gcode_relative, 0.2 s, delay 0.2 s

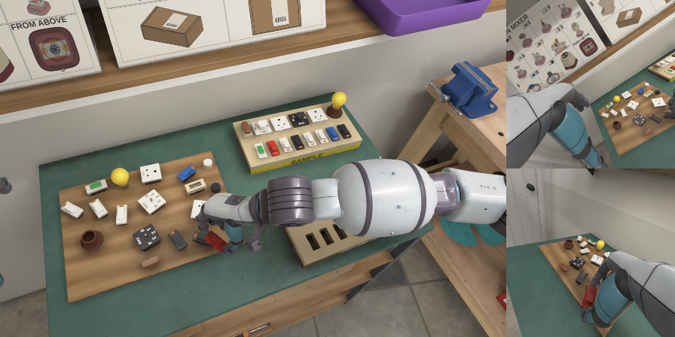R 625 21 107, -13 23 -96, 86 51 0, 30, tips 22 24 153, 22 92 154, 8 56 78. L 610 330 412, 0 -1 -100, -100 0 0, 119, tips 22 14 152, 30 -130 154, 6 -130 154. Base. Camera 311 92 862, 52 -24 -82, -35 -94 5

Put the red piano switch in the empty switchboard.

T1 G91 G1 X-10.8 Y-54.6 Z0.8 A-0.1 B-0.3 C-5.3 S14.3
T1 M100 (thumb) 0.9 1.0 0.0
T1 M100 (index) 0.7 -1.4 -0.1
